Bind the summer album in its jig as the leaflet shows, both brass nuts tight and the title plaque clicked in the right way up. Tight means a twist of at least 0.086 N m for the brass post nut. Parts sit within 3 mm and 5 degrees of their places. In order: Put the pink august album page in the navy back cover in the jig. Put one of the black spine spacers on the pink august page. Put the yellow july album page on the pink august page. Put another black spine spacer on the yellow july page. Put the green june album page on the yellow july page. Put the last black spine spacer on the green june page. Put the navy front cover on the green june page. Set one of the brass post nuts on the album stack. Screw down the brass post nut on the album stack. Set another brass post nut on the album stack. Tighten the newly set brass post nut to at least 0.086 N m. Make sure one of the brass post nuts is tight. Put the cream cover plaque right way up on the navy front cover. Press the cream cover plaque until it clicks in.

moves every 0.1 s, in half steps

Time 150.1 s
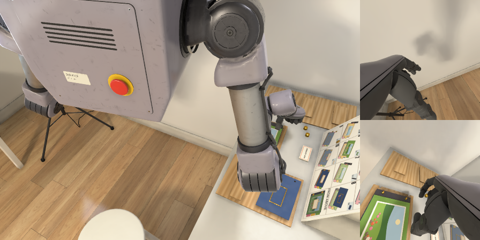C546 R591699431500600500578500563024t516519608i523574609m505543574r489540566l473538559e539638341 L408681517500600500471500404096t515512623i526395624m505394625r484394622l460398603e387638414

R473492405500558500500t500498500
R472496401498560500500
R472498401498560500500
R472502403500560500500
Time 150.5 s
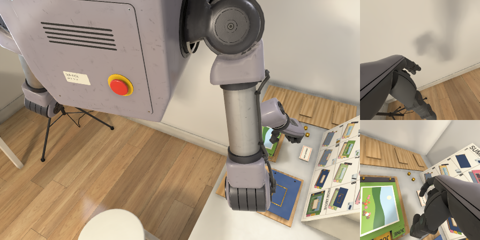C546 R586697410500600501597500524027t516517608i524575609m505543574r489540566l473538559e530635329 L408681517500600500471500404096t515512623i526395624m505394625r484394622l460398603e387638414

R472504403498560500500
R470506399498562500500
R471508403498560500500
R472512401498560500500
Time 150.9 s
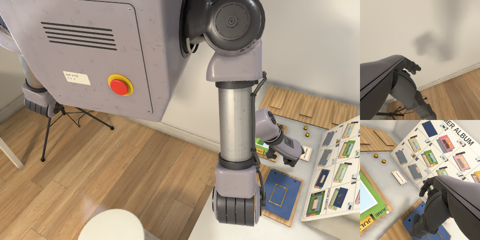C546 R579698388500600501598500479027t516517608i524575609m505543574r489540566l473538559e522631320 L408681517500600500471500404096t515512623i526395624m505394625r484394622l460398603e387638414

R475514407500558500500
R477514418500550500500
R479514432498542500500
R485510452498532500500
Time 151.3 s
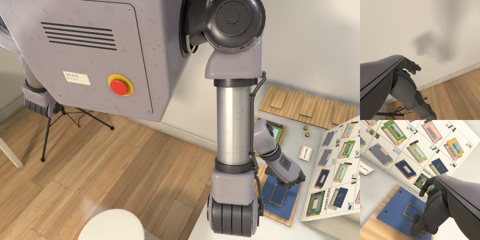C546 R574701371501600501583500445027t516517608i524575609m505543574r489540566l473538559e519627314 L408681517500600500471500404096t515512623i526395624m505394625r484394622l460398603e387638414

R491508467498522500500
R496504482500510502500
R499502494500504502500
R500500500
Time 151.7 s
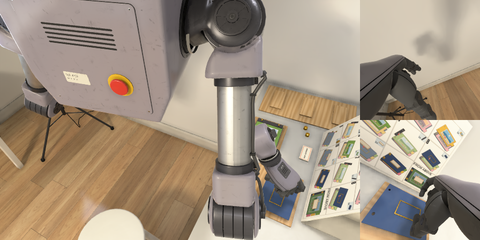C546 R573702366500600501577500436027t516517608i524575609m505543574r489540566l473538559e520626313 L408681517500600500471500404096t515512623i526395624m505394625r484394622l460398603e387638414

hold
hold
hold
R502512502
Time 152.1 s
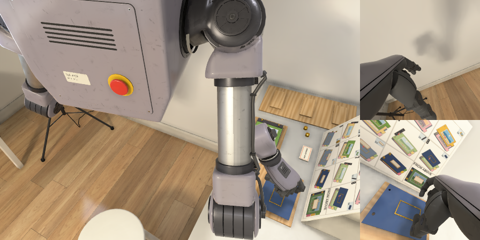C546 R573702366500600500577500436027t516517608i524575609m505543574r489540566l473538559e520626313 L408681517500600500471500404096t515512623i526395624m505394625r484394622l460398603e387638414

R505528505500498500500
R505542507
R505548507
R505544505
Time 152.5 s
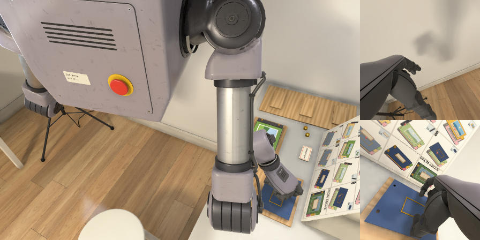C546 R574711367500600500577500437027t516517608i524575609m505543574r489540566l473538559e520629317 L408681517500600500471500404096t515512623i526395624m505394625r484394622l460398603e387638414

R503534504
R500522500
R500512500
R500506500
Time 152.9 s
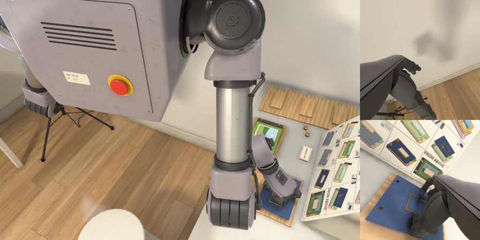C546 R574716368500600500577500437027t516517608i524575609m505543574r489540566l473538559e520631319 L408681517500600500471500404096t515512623i526395624m505394625r484394622l460398603e387638414

hold
R500500500
Rt500503500i500499501
Rt500507500i500495501
Rt500510500i499492500
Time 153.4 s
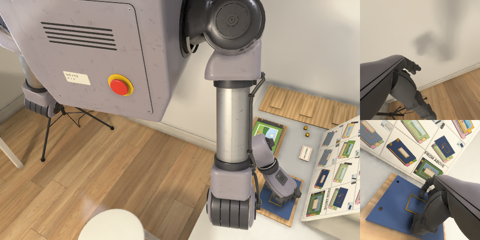C546 R574716368500600500577500437022t515521609i523573610m505543574r489540566l473538559e520631319 L408681517500600500471500404096t515512623i526395624m505394625r484394622l460398603e387638414

Rt500509500i499489500
Rt500501499i500498499l500500499
Rt501506497i500494496m500500497r500500497l500500497
Rt501510496i499491495
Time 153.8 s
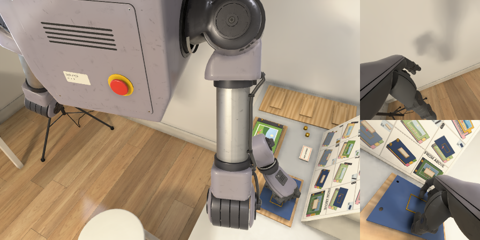C546 R574716368500600500577500437020t515522608i523571609m505543572r489540564l473538558e520631319 L408681517500600500471500404096t515512623i526395624m505394625r484394622l460398603e387638414

Rm500500497r500500497
Rt501512497i499488496m500500497r500500497l500500498
Rm500500497l500500498
Rm500500497r500500497l500500498
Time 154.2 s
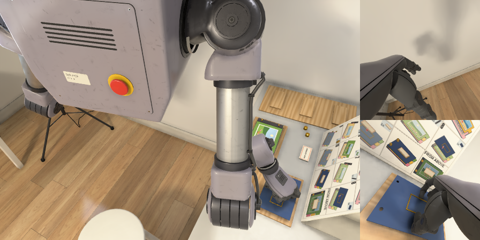C546 R574716368500600500577500437020t515522609i523571610m505543569r489540561l473538555e520631319 L408681517500600500471500404096t515512623i526395624m505394625r484394622l460398603e387638414

R500500500m500500497r500500497l500500498
R500496500
R500492500t502512496m500500497r500501497l500501498
R500486500
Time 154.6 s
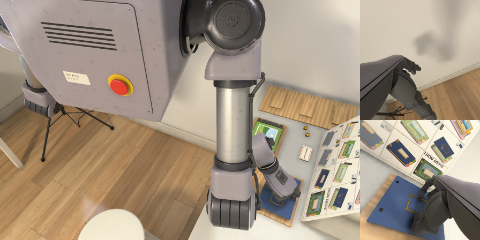C546 R574714368500600500577500437020t515522609i523571610m505544565r488541557l473538553e520631319 L408681517500600500471500404096t515512623i526395624m505394625r484394622l460398603e387638414

R500480500
R500474500m500501498r500501499l500501499
R500468500
R500462498
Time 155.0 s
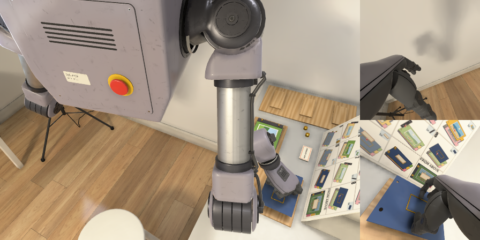C546 R574709368500600500577500437021t515522609i523571610m505544563r488542556l472539552e520629317 L408681517500600500471500404096t515512623i526395624m505394625r484394622l460398603e387638414

R501460504m500501499r500501499l500501499
R499472522
R500484546500498500500
R500492575
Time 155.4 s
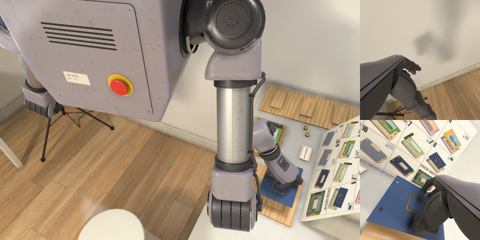C546 R574703372500600501578500437021t515522609i523571610m505545562r488543555l472540551e520630318 L408681517500600500471500404096t515512623i526395624m505394625r484394622l460398603e387638414

R500494591498498500500
R499496599
R499500599500498500500
R500504601
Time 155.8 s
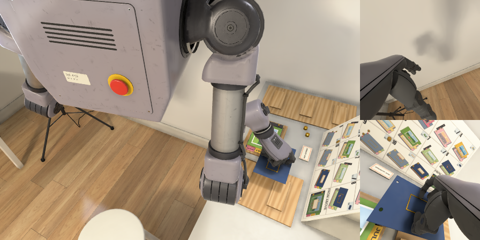C546 R574703395500600500579500438021t515522609i523571610m505545562r488543555l472540551e517639337 L408681517500600500471500404096t515512623i526395624m505394625r484394622l460398603e387638414

R500508601
R500514601500498498500
R499518595
R498518585502498500500
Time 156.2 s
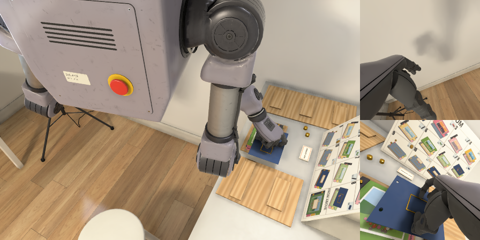C546 R574705414500600499579499439021t515522609i523571610m505545562r488543555l472540551e517644358 L408681517500600500471500404096t515512623i526395624m505394625r484394622l460398603e387638414

R500516573
R501514550500498500500
R501512536500498500500
R500506518
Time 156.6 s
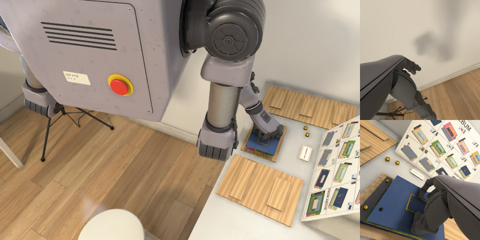C546 R574709427500600500580500440021t515522609i523571610m505545562r488543555l472540551e518644370 L408681517500600500471500404096t515512623i526395624m505394625r484394622l460398603e387638414

R499502506
hold
hold
hold
R503500504
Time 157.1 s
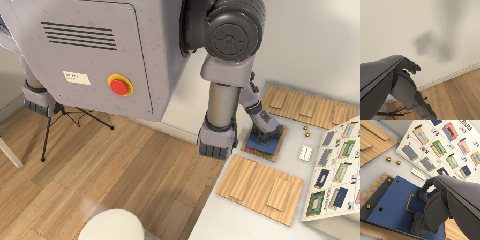C546 R574709427500600500580500440021t515522609i523571610m505545562r488543555l472540551e518644371 L408681517500600500471500404096t515512623i526395624m505394625r484394622l460398603e387638414

R505500507
R506500511
R505502509500502500500
R505502509
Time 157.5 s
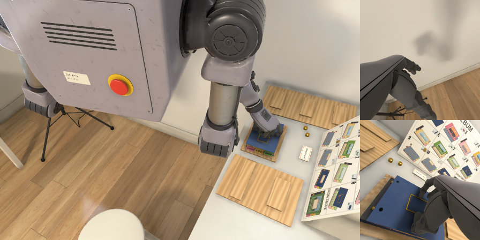C546 R575709429500600500579500439021t515522609i523571610m505545562r488543555l472540551e519644373 L408681517500600500471500404096t515512623i526395624m505394625r484394622l460398603e387638414

R505500509
R506500511502500498500
R505504509
R503508506
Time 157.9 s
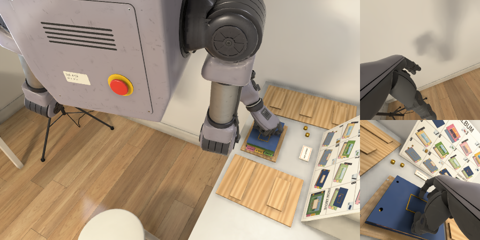C546 R576710431501600501579499439021t515522609i523571610m505545562r488543555l472540551e519643375 L408681517500600500471500404096t515512623i526395624m505394625r484394622l460398603e387638414

R503508504
R500506502
hold
R500502498
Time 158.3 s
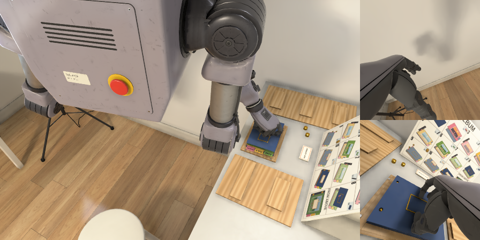C546 R576711431501600501579499439021t515522609i523571610m505545562r488543555l472540551e520643376 L408681517500600500471500404096t515512623i526395624m505394625r484394622l460398603e387638414

R500502500
R502502502
R500502502
R498502500
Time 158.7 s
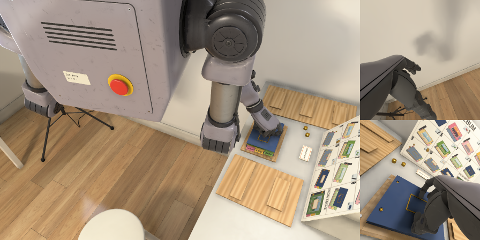C546 R577711432501600501579499439021t515522609i523571610m505545562r488543555l472540551e520643376 L408681517500600500471500404096t515512623i526395624m505394625r484394622l460398603e387638414

R498504498
R502504498
R502502500
R501502504
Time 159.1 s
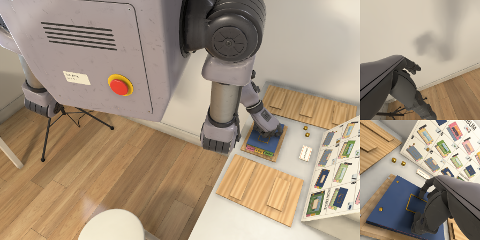C546 R577712431501600501579499439021t515522609i523571610m505545562r488543555l472540551e520643376 L408681517500600500471500404096t515512623i526395624m505394625r484394622l460398603e387638414

R498502502
R498502498
hold
R504502499
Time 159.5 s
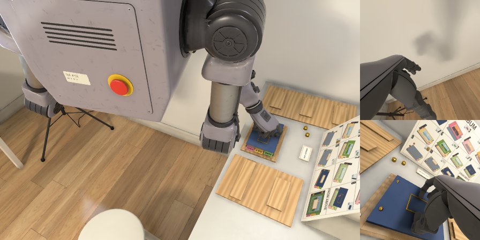C546 R576712431501600501579499439021t515522609i523571610m505545562r488543555l472540551e520643376 L408681517500600500471500404096t515512623i526395624m505394625r484394622l460398603e387638414

R502502502
R498500502
R498500500
R502502498
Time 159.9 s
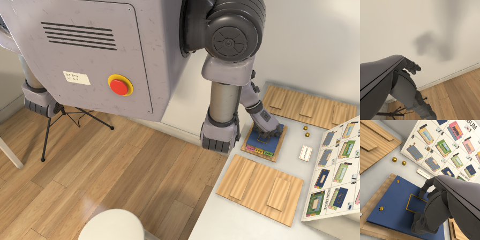C546 R576712432501600501579500439021t515522609i523571610m505545562r488543555l472540551e520643376 L408681517500600500471500404096t515512623i526395624m505394625r484394622l460398603e387638414

hold
R500502502
hold
R498502500
hold
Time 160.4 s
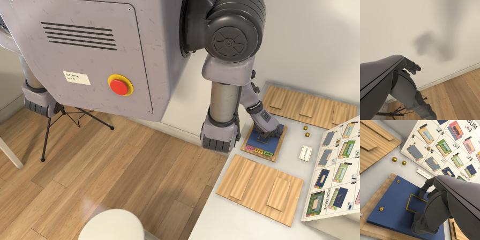C546 R577713432501600501579499439021t515522609i523571610m505545562r488543555l472540551e520643376 L408681517500600500471500404096t515512623i526395624m505394625r484394622l460398603e387638414

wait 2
Rt501508498i499492497
Rt501502500i500498500
Rt500499500i500501500
hold
Rt500498500i500502500
Rt500498500i500502500
Rt500496500i500504500
Rt500496500i501505500
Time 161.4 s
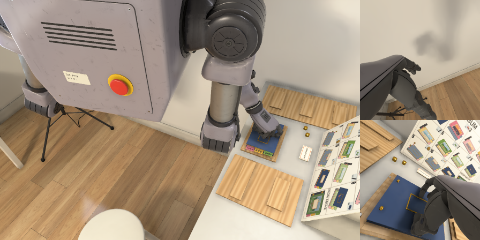C546 R576713431501600501579499439024t515520608i523573610m505545562r488543555l472540551e520643376 L408681517500600500471500404096t515512623i526395624m505394625r484394622l460398603e387638414

Rt500496500
Rt500497500
R500498500
R502490500t500501500i500501501
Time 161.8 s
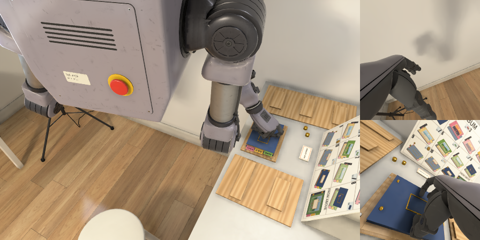C546 R576713431501600501579499439030t515516608i524577610m505545562r488543555l472540551e520643376 L408681517500600500471500404096t515512623i526395624m505394625r484394622l460398603e387638414

R500478498i500499500m500499503r500499503l500499502
R497460496m500498507r500499505l501498505
R495452495498500502500m500498508r500499505l501497506
R495460493i500499500m500499507r500499505l500499505
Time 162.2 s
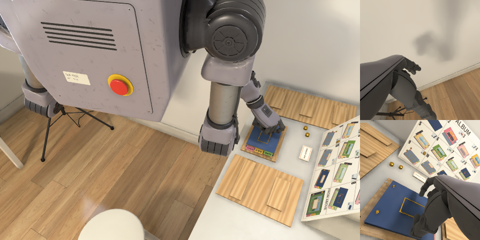C546 R576704431500600500580500439027t515518608i524576610m505543570r488542560l473537556e519643374 L408681517500600500471500404096t515512623i526395624m505394625r484394622l460398603e387638414

R495472493m500500505r500499505l500500504
Rr500499505
Rm500501502
hold
Rm500500501
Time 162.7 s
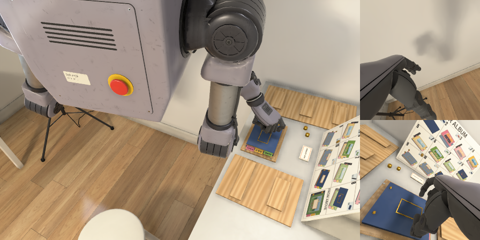C546 R575702430500600500579500439027t515518608i524576610m505544574r489540566l473538559e518644373 L408681517500600500471500404096t515512623i526395624m505394625r484394622l460398603e387638414

Rt500499500
hold
R500500502
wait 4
Rt500498505i500504507m500500506
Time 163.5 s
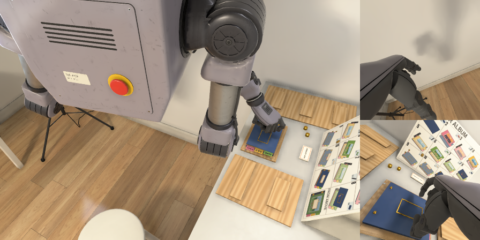C546 R575702430500600500579500439028t515517608i524576610m505543574r489540566l473538559e518644373 L408681517500600500471500404096t515512623i526395624m505394625r484394622l460398603e387638414

Rt500490513i501515514m500504525
Rt500478515i502525514m500535546
Rt500475510i502521508m500559543
Ri501514501m500549526
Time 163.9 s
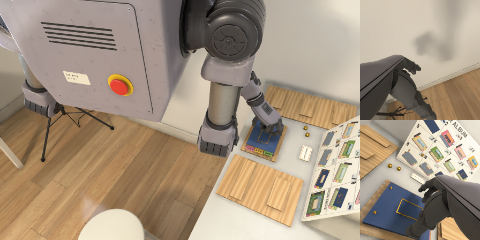C546 R575702430500600500579500439084t515494624i526602625m505584625r489540566l473538559e518644373 L408681517500600500471500404096t515512623i526395624m505394625r484394622l460398603e387638414

Rm500531504
Rt500496499m500514499
hold
hold
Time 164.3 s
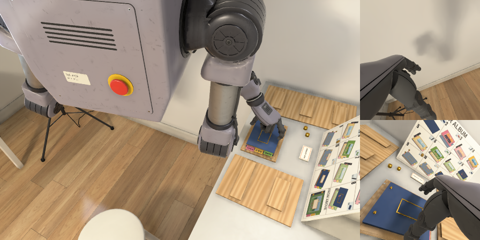C546 R575702430500600500579500439096t515488623i526604625m505606625r489540566l473538559e518644373 L408681517500600500471500404096t515512623i526395624m505394625r484394622l460398603e387638414

R514494500500494500500i500499500m500498500
R533488502500486500500t500504501i500496500m500494500
R555484501500478500500t500507501i499493500m500491500
R567482501500472500500t500510501i499493499m500490500
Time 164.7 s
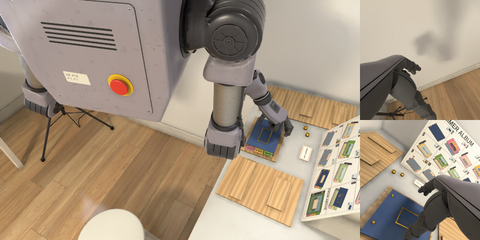C546 R584699430500600500586500449090t515493624i525597627m505599625r489540566l473538559e523644371 L408681517500600500471500404096t515512623i526395624m505394625r484394622l460398603e387638414

R575484500500468500500t500511501i499494499m500489501
R575488500500468500500t500511500i499493499m500489500
R575492500500466500500t500511500i499492500m500489500
R575496502500466500500t500511500i499490500m500489500
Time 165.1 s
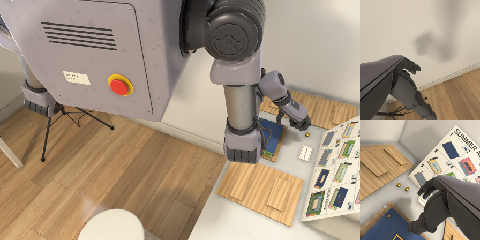C546 R600697430500600500596500472065t515506624i524587625m505585625r489540566l473538559e535643366 L408681517500600500471500404096t515512623i526395624m505394625r484394622l460398603e387638414

R577502502500466500500t500511500i499489500m500489500
R575506500502468500500t500511500i499489500m500488500
R566508499502472500500t500510500i499489500m500495500
R557508500502476500500t500509500i500495500m500495500
